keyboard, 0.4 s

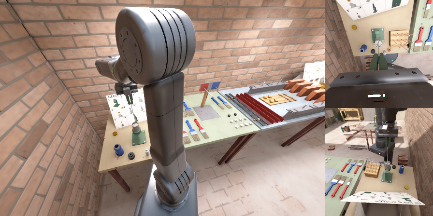R -187 392 501, 1 100 0, 97 -1 25, 5. Base. Camera 768, 0 66 75, 100 0 0

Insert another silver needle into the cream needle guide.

> f9 s1 x5
